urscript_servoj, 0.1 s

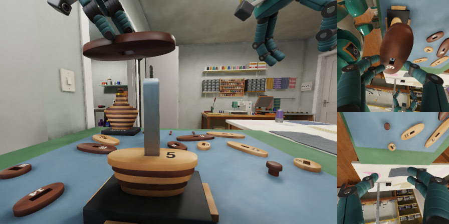R joints 155 68 -109 113 108 -105 58, 432 -258 1137, 14 -50 -85, 99 11 9, 63, tips 0 -41 145, 12 40 146, -12 40 146. L joints 107 67 -48 111 -54 86 71, 380 64 1130, -14 -48 -87, 99 -13 -9, 46, tips 0 33 145, 12 -35 147, -12 -25 146. Torso joints 433. Base. Head 0 5. Camera 195 0 1033, 100 0 -9, 0 -100 0
servoj([2.6967, 1.1902, -1.9084, 1.9663, 1.8879, -1.8273, 1.0073]) # right
rq_move(127) # right
set_thumb([0.000, -0.041, 0.145]) # right
set_index([0.012, 0.040, 0.146]) # right
set_middle([-0.012, 0.040, 0.146]) # right
servoj([1.8588, 1.1660, -0.8349, 1.9410, -0.9387, 1.5045, 1.2406]) # left
rq_move(162) # left
set_thumb([0.000, 0.033, 0.145]) # left
set_index([0.012, -0.035, 0.147]) # left
set_middle([-0.012, -0.025, 0.146]) # left
set_torso([0.433])
set_base([0.000, 0.000, 0.0000])
set_head([-0.0003, 0.0874])

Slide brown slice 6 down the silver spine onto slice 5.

servoj([2.6958, 1.1901, -1.9085, 1.9654, 1.8871, -1.8264, 1.0064]) # right
set_middle([-0.012, 0.039, 0.146]) # right
servoj([1.8592, 1.1648, -0.8357, 1.9385, -0.9387, 1.5060, 1.2395]) # left
rq_move(192) # left
set_thumb([0.000, 0.026, 0.144]) # left
set_index([0.012, -0.026, 0.146]) # left
set_base([0.001, -0.031, 0.0488])
set_head([-0.0003, 0.0903])
